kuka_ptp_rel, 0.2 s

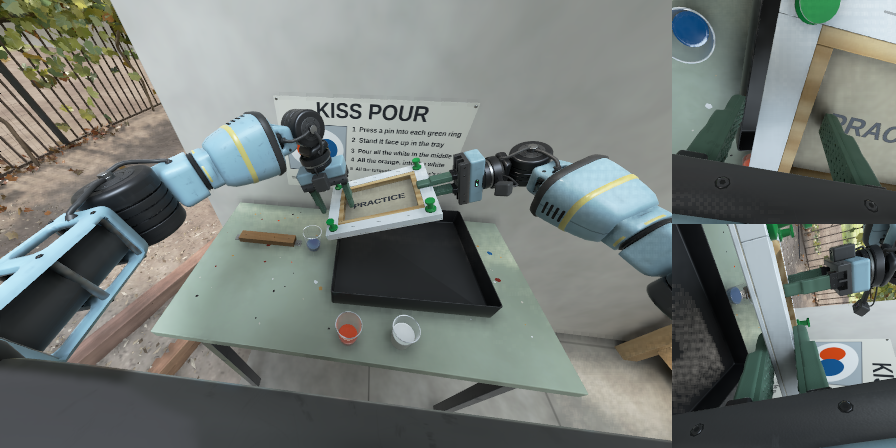R joints 91 38 -75 63 -34 71 9, 588 -150 270, -3 94 -35, -2 35 94, 18. L joints 98 18 -78 66 -86 83 -132, 582 54 208, 0 -34 -94, 2 -94 34, 66. Torso joints 492. Base. Head 6 44. Camera 129 9 579, 72 7 -69, 10 -99 0

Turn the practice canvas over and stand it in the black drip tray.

R: PTP_REL {A1 0.00, A2 0.04, A3 0.00, A4 0.13, A5 -0.02, A6 -0.07, A7 0.05}
R: GRIP(0.3)
L: PTP_REL {A1 1.08, A2 0.71, A3 0.54, A4 0.54, A5 0.67, A6 1.25, A7 0.17}
